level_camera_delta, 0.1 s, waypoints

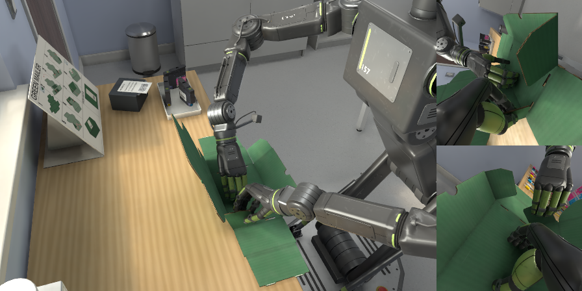R 45 824 749, 0 100 -1, 27 -1 -96, 75, tips 16 0 124, 21 91 125, 6 90 125, -12 91 122, -27 92 108. L 65 783 603, -55 83 -7, 18 4 -98, 0, tips 15 -37 124, 21 -49 125, 5 -51 124, -13 -51 122, -27 -50 109. Base. Camera 1641, -1 66 75, 100 1 0

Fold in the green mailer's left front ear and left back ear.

R500512503500500499497t499503500i500499500m498501501r500500500l499501500 L499500499500500500501t499501500i500499501m500499500r500499500l499499500 B500500500
